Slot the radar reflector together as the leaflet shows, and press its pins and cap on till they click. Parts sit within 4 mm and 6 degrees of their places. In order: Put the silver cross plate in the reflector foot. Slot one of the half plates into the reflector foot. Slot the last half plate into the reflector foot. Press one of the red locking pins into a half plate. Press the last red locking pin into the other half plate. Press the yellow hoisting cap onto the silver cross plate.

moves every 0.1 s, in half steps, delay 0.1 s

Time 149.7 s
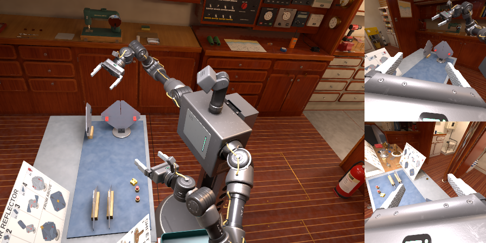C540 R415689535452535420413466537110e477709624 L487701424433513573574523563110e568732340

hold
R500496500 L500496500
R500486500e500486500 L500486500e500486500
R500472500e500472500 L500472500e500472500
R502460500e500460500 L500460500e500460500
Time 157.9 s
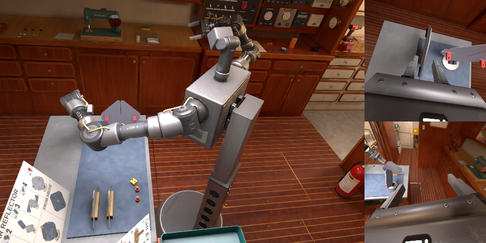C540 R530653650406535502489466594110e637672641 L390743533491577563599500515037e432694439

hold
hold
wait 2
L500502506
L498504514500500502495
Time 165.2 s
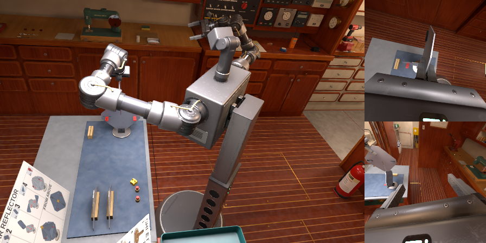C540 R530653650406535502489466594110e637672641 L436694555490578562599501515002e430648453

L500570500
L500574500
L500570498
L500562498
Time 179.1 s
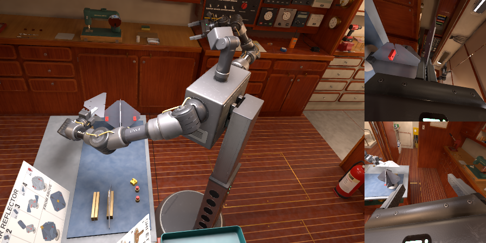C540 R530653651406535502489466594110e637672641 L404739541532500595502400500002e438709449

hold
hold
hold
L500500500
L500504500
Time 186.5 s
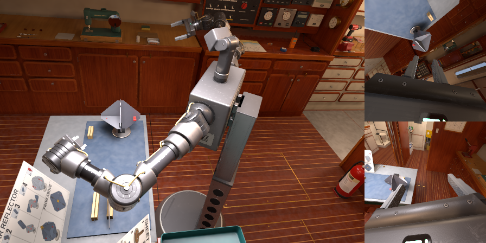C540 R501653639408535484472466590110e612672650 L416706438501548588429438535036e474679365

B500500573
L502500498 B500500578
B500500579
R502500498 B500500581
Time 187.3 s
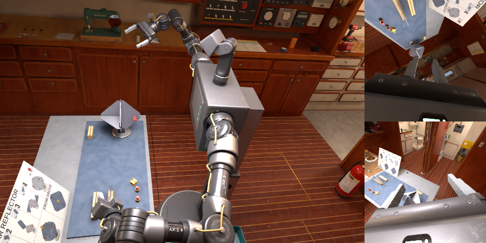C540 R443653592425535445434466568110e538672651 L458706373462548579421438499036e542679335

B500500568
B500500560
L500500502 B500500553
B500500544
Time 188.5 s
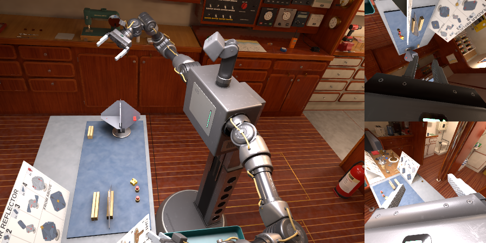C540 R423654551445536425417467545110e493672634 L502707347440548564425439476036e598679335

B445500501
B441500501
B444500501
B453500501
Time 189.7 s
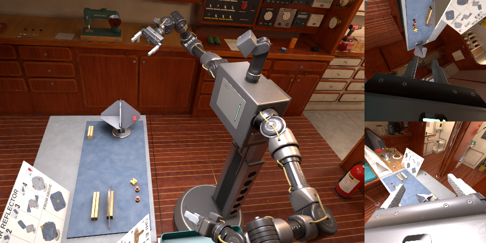C540 R464653578439535429421466551110e540672655 L526706368445548568423438482036e621679350

B500500441
R500500502 B500500435
L496502500 B500500428
B500500424
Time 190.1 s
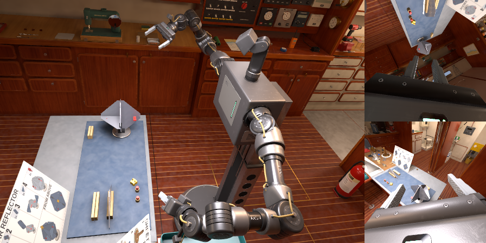C540 R477653602428535440431466564110e560673664 L504706385457548576422438495036e599679350

B500500421
B500500422
B500500422
B500500424
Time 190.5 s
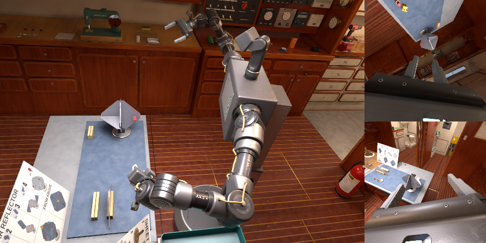C540 R503653631416535459448466578110e597673671 L477705414476548584423438513036e561679357

B500500427
B500500434
B500500440
B500500448
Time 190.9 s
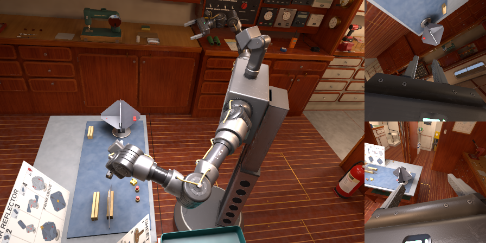C540 R531653651409535477465466587110e633673670 L460706444495548588427438529036e529679372

L500500498 B500500458
R498500498 B500500468
R496500496 L500500496 B500500478
L500500496 B500500490
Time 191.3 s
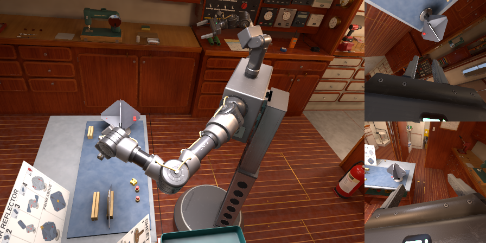C540 R548653660407535488476466591110e654673666 L453706463505548588431438538036e511679384

L500500496
R498500498
L500500498
hold
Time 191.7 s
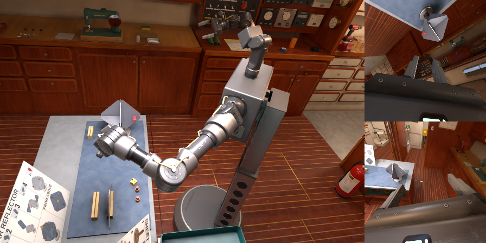C540 R549653660407535489477466591110e657673665 L452706464506548587431438539036e509679386

hold
L492504494498498498500
L481512481496494496500
L461522467494488492500e482488509
L447532452492484486500e477482519
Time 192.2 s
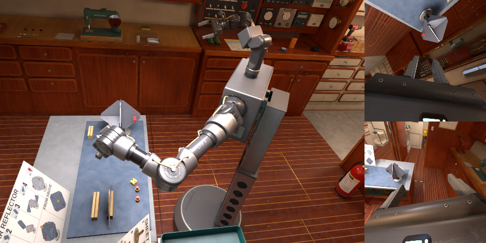C540 R549653660407535489477466591110e656673666 L450707461504549587429440538036e508678387

L436540440490480484500e465476527
L434550434487478482500e459472537
L444558430485478482500e461470535
L458566427485476482500e471478525
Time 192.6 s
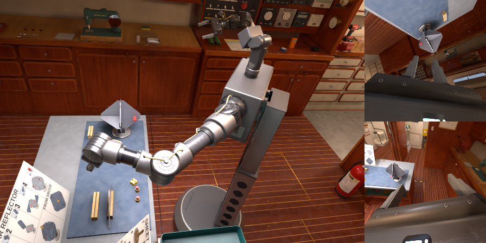C540 R549653660407535489477466591110e656672665 L439715451500554584419450532036e502675391

L474574425487476482500e486488514
L486582424487476480500e494494508
L494588422487476480500e496504504
L498588424487476482500e496516506
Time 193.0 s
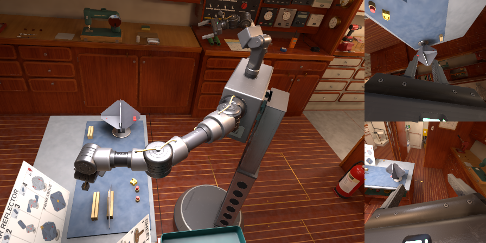C540 R549653660407535489477466591110e656673666 L433729436495562578409465522036e498671396

L506588428485476482500e500526506
L516588432485476482500e504534500
L530586439487478482500e516536486
L540586441487478482500
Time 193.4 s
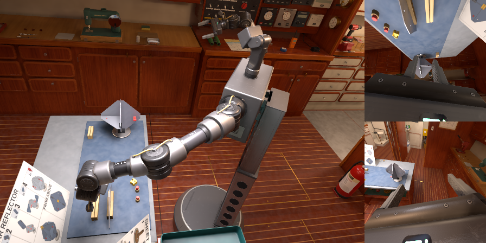C540 R549653660407535489477466591110e656672665 L434747421491570570403479508036e497676397

L544586443487476482500
L544586443487476482500
L542578449488480484500
L535566457490482486500
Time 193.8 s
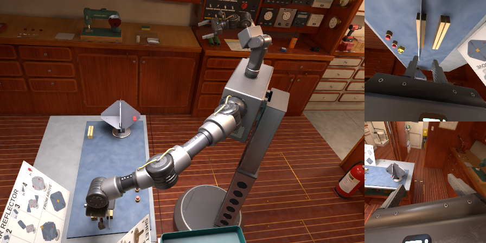C540 R549653660407535489477466591110e656673666 L442765409490578562400493494036e503684392

L525546471492488490500
L515526482494492494500
L506512494
L502504498
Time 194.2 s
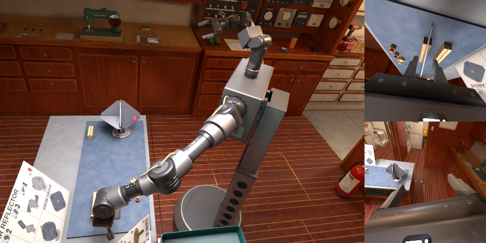C540 R549653660407535489477466591110e656673666 L448776403491582557401500484036e506688391

hold
hold
L498506506
L496516512500502500492
L495530522
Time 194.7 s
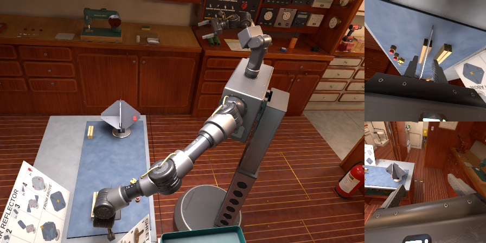C540 R549653660407535489477466591110e656673666 L448777403491582557401500484036e505689392

L493540528500500500489
L493544532
L495538526
L497526518
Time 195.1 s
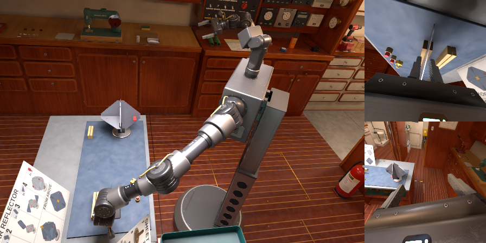C540 R549653660407535489477466591110e656673666 L447784408491582557401500484021e504693395

L498516510
hold
hold
hold
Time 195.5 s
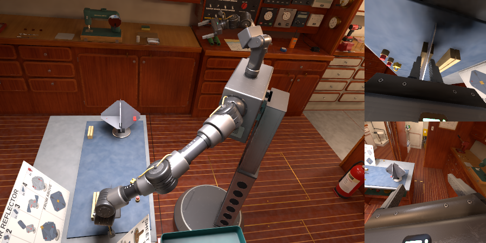C540 R549653660407535489477466591110e656673666 L446788411491582557401500484021e503696397

L500500500500500500480
hold
hold
hold
hold
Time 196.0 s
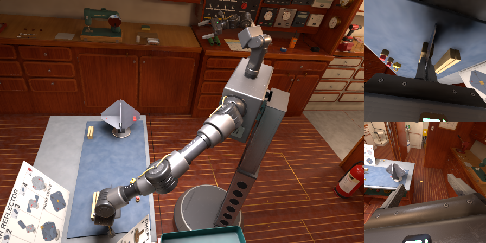C540 R549653660407535489477466591110e656673666 L446788411491582557401500484002e503696397

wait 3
L500492500
L500484500
L502468498
L502454500
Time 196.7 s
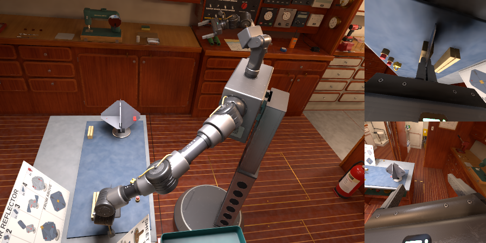C540 R549653660407535489477466591110e656673666 L446787411491582557401500484002e504695396

L500438500
L500434500
L502450500
L502468502
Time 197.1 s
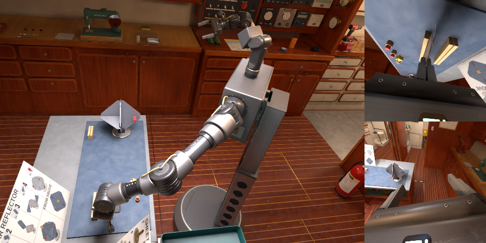C540 R549653660407535489477466591110e656673666 L446776411491582556401500484002e507688390

L500486500
L498494500
hold
hold
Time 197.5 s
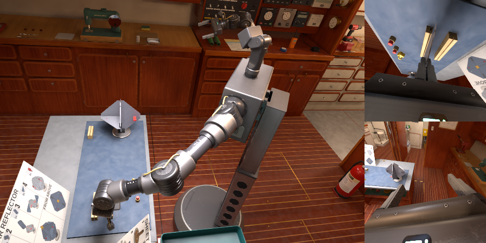C540 R549653660407535489477466591110e656673666 L446772411491582556401500484002e508686388

hold
L494498506500500506500
L484496514500500510500
L471494525497500518500
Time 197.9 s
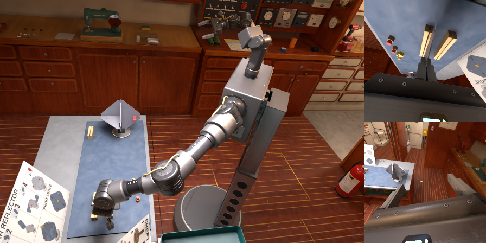C540 R549653660407535489477466591110e656673666 L445771412489582556401498484002e509686388

L455490537497500528500
L444488548495500534500
L436484556495500538500
L432482558495500540500
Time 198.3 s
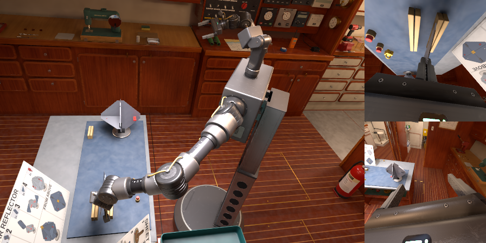C540 R549653660407535489477466591110e656673666 L436770420474580554404478485002e512685385

L432482556495500542500
L434482556495500540500
L436482556495500540500
L436482558495500540500
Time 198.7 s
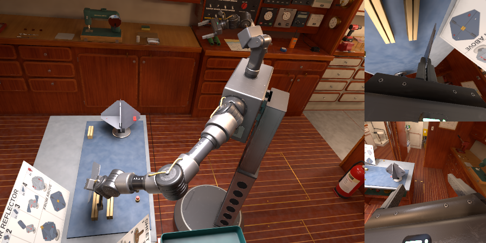C540 R549653660407535489477466591110e656672666 L422766431453572551413452487002e512688385

L440480558495498540500
L456476565495498538500
L474468569495500534500
L500456578497500528500e496504504
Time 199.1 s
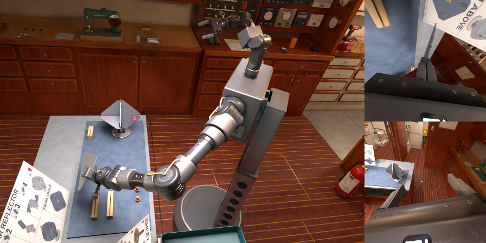C540 R549653660407535489477466591110e656672666 L412762444435559548429430489002e510694389

L522448581497500522500
L537444587497500520500
L541444589497500518500
L541442589497500518500
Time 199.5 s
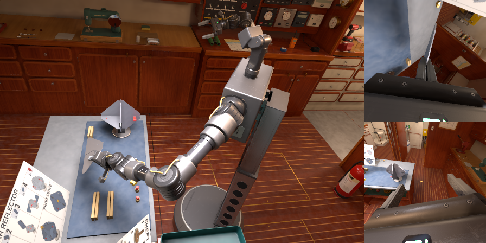C540 R549653660407535489477466591110e656672666 L416752461426549546441420491002e511694389

L543440591499502518500
L543444589499502518500
L543444591497500518500
L543442591497500518500
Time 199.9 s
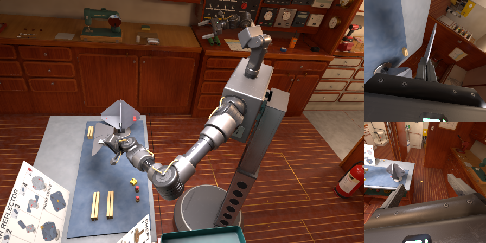C540 R549653660407535489477466591110e656672666 L425740479421540546452413492002e510696390

L543440589500500516500
L543442589500500516500e475538547
L541442591497500518500
L541442591497502518500
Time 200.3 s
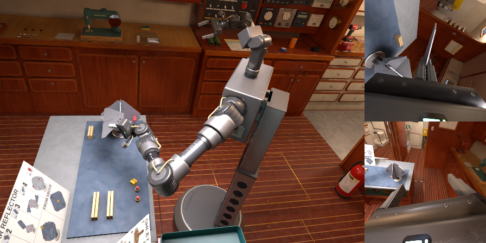C540 R549653660407535489477466591110e656673666 L434728498416531544462408494002e505704398

L543440589499502518500
L541440587499500518500
L539446583497500518500
L541452583497500518500
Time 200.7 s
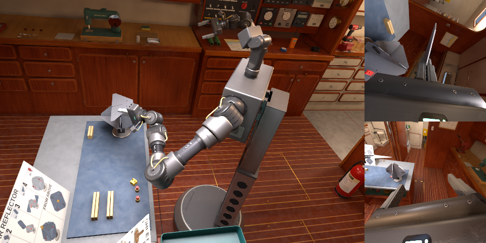C540 R549653660407535489477466591110e656672666 L443716516413522545473404496002e501718416

L542460581498500516500e529600675
L544486575498498516500e545586659
L544512567500496516500e570578626
L546546559500496516500e584570579
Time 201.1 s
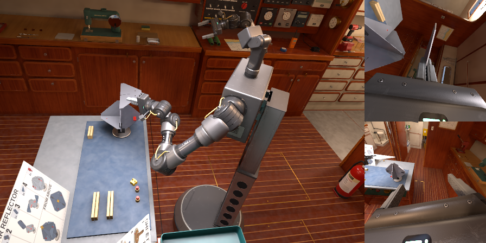C540 R549653661407535489477466591110e656672666 L452710532412514545484401498002e506737447

L546568551500498516500e577554538
L549582548498500514500e564542516
L549586548498500512500e558534514
L545578543500500512500
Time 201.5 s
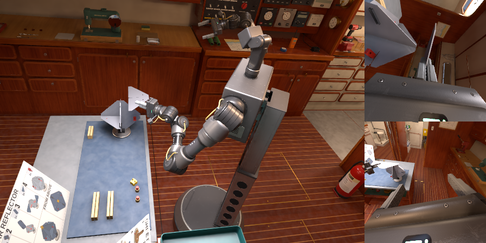C540 R549653660407535489477466591110e656673666 L461724543410505544494400499002e521749458

L541570539500500510500
L531552529498500508500
L519532519
L508516508500502502500
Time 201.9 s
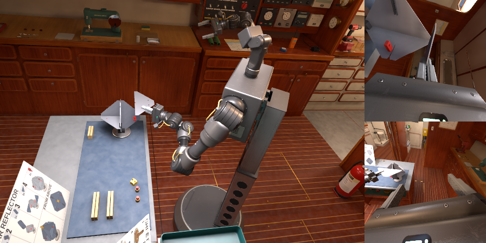C540 R549653661407535489477466591110e656672666 L469737551410500543500400500002e531754462

hold
L500502500
hold
hold
L500508498
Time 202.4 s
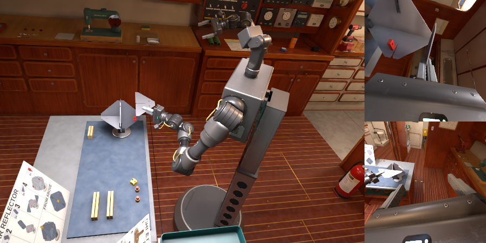C540 R549653660407535489477466591110e656673666 L469739551410499544501400500002e532754462

L498518498
L494532498500498500500
L494538498500498498500
L496536500
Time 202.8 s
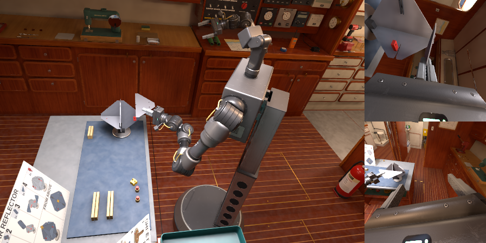C540 R549653660407535489477466591110e656673665 L469742551410500544500400500002e532755461

L496530500
L496528500
L496530498e498500496
L496538498e498500496
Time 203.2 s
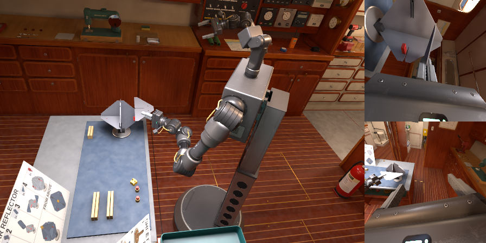C540 R549653660407535489477466591110e656673666 L468749551410500544500400500002e534755461

L494544498
L492548498
L492548498
L486536498
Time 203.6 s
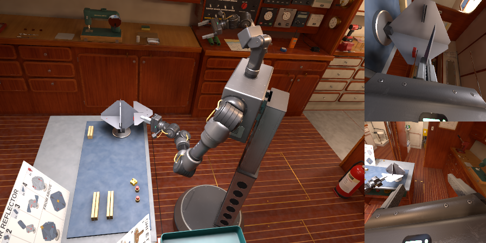C540 R549653660407535489477466591110e656673666 L467758551410500543500400500002e534755460

L480522495
L474510495
L468504493
L460498493
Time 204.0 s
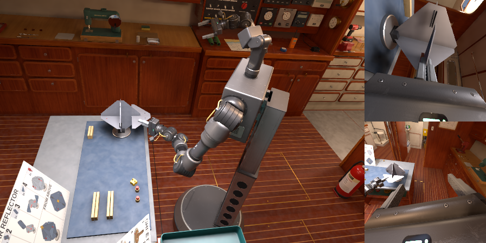C540 R549653660407535489477466591110e656672666 L463764550410500544500400500002e533755460

L454498493
L452498493
L454500491
L464498493
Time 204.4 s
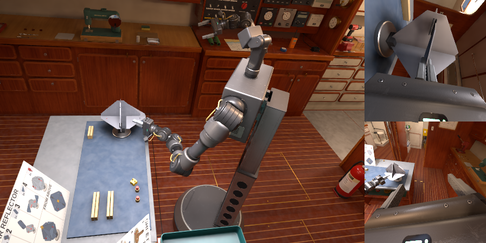C540 R549653660407535489477466591110e656673666 L454763549410500544500400500002e529753460

L474498495
L486500498
L492498498
hold
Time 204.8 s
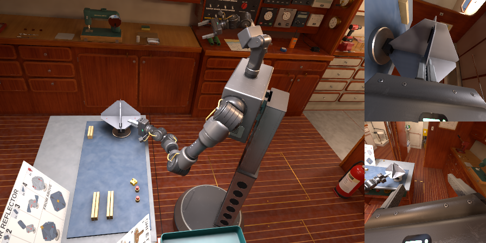C540 R549653660407535489477466591110e656673666 L448764548410500544500400500002e526752459

hold
hold
L500500500500500500516
hold
hold
